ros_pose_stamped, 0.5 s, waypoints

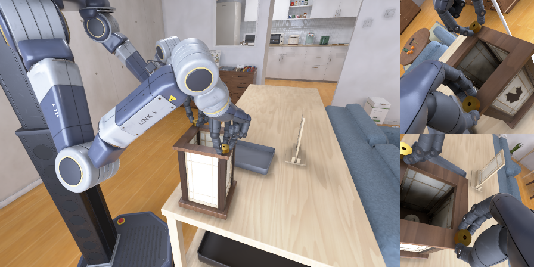R 464 -290 250, 0 -1 -100, 73 69 0, 19, tips 16 29 124, 23 63 125, 6 64 125, -10 41 57, -22 41 52. L 409 -124 250, 0 -1 -100, -69 72 0, 19, tips 15 -29 124, 24 -63 125, 6 -63 126, -9 -41 57, -21 -41 52. Base. Camera 368 -698 512, 8 88 -47, 99 -11 -3
right_pose: {position: {x: 0.4642, y: -0.2902, z: 0.2504}, orientation: {x: 0.395, y: 0.919, z: -0.003, w: 0.001}}
right_gripper: {position: 0.0190}
right_thumb: {thumb_x: 0.0158, thumb_y: 0.0293, thumb_z: 0.1239}
right_index: {index_x: 0.0235, index_y: 0.0628, index_z: 0.1252}
right_middle: {middle_x: 0.0061, middle_y: 0.0637, middle_z: 0.1254}
right_ring: {ring_x: -0.0102, ring_y: 0.0410, ring_z: 0.0572}
right_little: {little_x: -0.0217, little_y: 0.0410, little_z: 0.0517}
left_pose: {position: {x: 0.4091, y: -0.1237, z: 0.2503}, orientation: {x: 0.372, y: -0.928, z: 0.003, w: 0.004}}
left_gripper: {position: 0.0188}
left_thumb: {thumb_x: 0.0148, thumb_y: -0.0294, thumb_z: 0.1241}
left_index: {index_x: 0.0243, index_y: -0.0630, index_z: 0.1253}
left_middle: {middle_x: 0.0056, middle_y: -0.0632, middle_z: 0.1256}
left_ring: {ring_x: -0.0094, ring_y: -0.0409, ring_z: 0.0573}
left_little: {little_x: -0.0214, little_y: -0.0405, little_z: 0.0520}
base: {forward: 0.0000, left: 0.0000, turn_left: 0.000}

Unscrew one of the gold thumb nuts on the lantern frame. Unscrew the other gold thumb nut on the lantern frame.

right_pose: {position: {x: 0.4646, y: -0.2913, z: 0.2507}, orientation: {x: -0.035, y: 0.999, z: -0.002, w: 0.000}}
right_gripper: {position: 0.0045}
right_thumb: {thumb_x: 0.0147, thumb_y: 0.0348, thumb_z: 0.1230}
right_index: {index_x: 0.0234, index_y: 0.0593, index_z: 0.1241}
right_middle: {middle_x: 0.0061, middle_y: 0.0612, middle_z: 0.1243}
right_ring: {ring_x: -0.0100, ring_y: 0.0427, ring_z: 0.0565}
right_little: {little_x: -0.0214, little_y: 0.0416, little_z: 0.0513}
left_pose: {position: {x: 0.4085, y: -0.1237, z: 0.2506}, orientation: {x: 0.733, y: -0.681, z: -0.001, w: 0.003}}
left_gripper: {position: 0.0042}
left_thumb: {thumb_x: 0.0159, thumb_y: -0.0343, thumb_z: 0.1231}
left_index: {index_x: 0.0233, index_y: -0.0600, index_z: 0.1243}
left_middle: {middle_x: 0.0056, middle_y: -0.0601, middle_z: 0.1246}
left_ring: {ring_x: -0.0104, ring_y: -0.0418, ring_z: 0.0566}
left_little: {little_x: -0.0216, little_y: -0.0421, little_z: 0.0506}
base: {forward: -0.0002, left: 0.0001, turn_left: 0.000}
